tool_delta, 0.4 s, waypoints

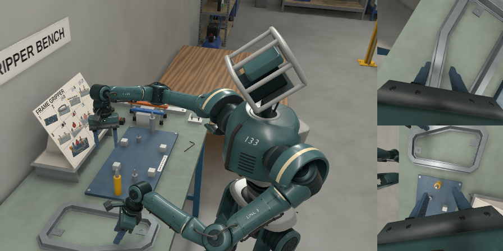R -278 815 1189, 8 98 -19, -98 5 -20, 58. L -203 1007 916, -40 92 -5, -12 1 99, 46. Base. Camera 1086, 2 51 86, 100 -5 0

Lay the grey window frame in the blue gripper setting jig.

R501505507501496494500 L498500507500499500500 B500500500
